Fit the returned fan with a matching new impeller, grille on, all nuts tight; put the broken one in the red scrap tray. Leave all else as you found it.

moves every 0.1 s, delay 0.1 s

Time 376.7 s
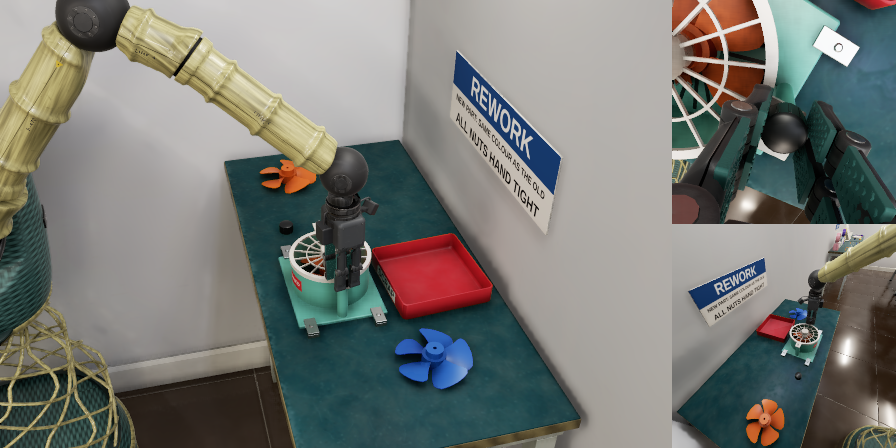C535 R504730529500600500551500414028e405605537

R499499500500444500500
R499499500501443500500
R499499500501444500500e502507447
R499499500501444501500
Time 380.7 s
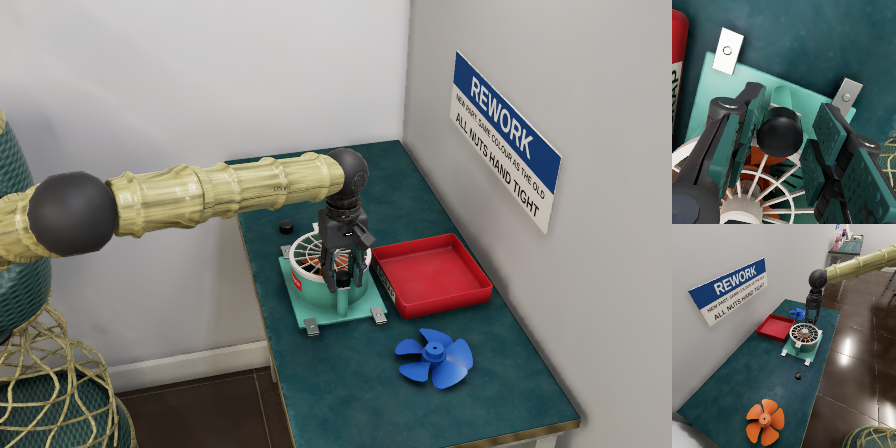C535 R504729528500600500403500476039e414643455

R499499501500556499500e495479516
R499499500500557500500
R500499500500556500500e495477521
R500499501499556500500
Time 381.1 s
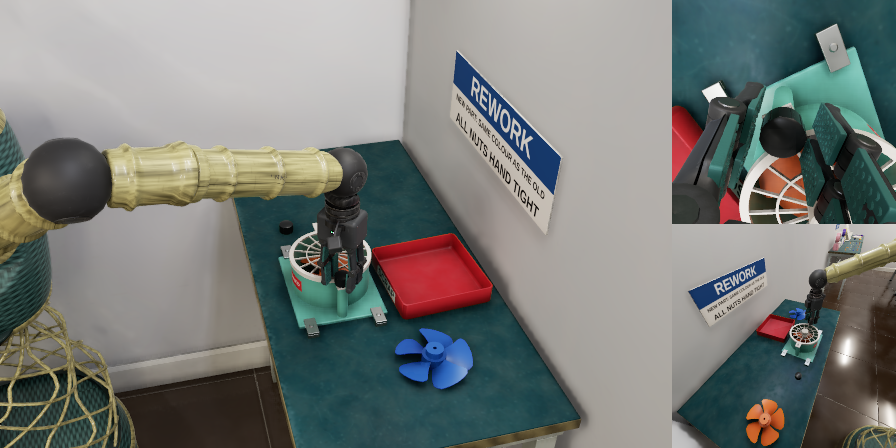C535 R504729528500600500417500555039e412633462

R499499501499556500500e495476527
R499499501500556500500
R500499500500556500500e494477530
R500499501500556499500
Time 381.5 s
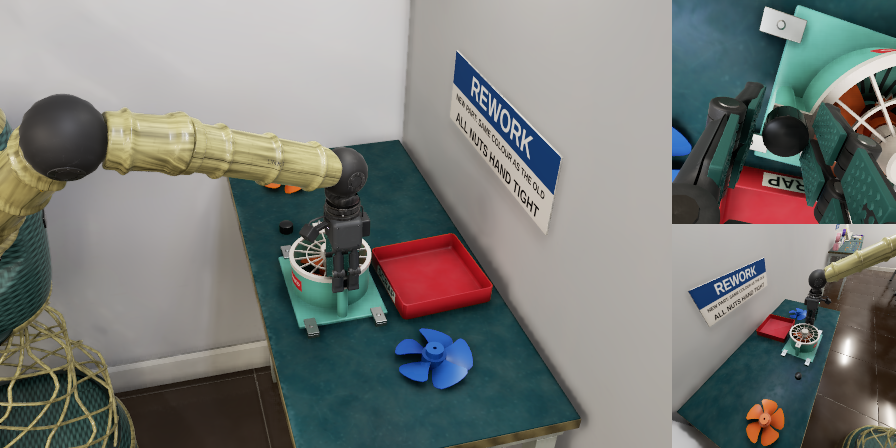C535 R504729529500600500485500599039e410623473

R500499501499557499500e494477537
R499498501499556500500
R500499501500556500500
R500500501500556500500e496483542
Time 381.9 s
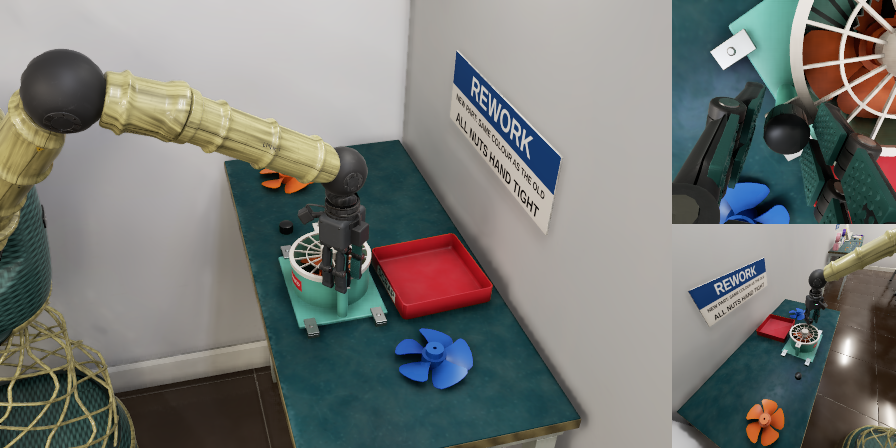C535 R504729528500600500564500577039e407613489

R499499501500556500500
R499499500500556500500e496488545
R500499501499555499500
R500500501499556500500e498493547
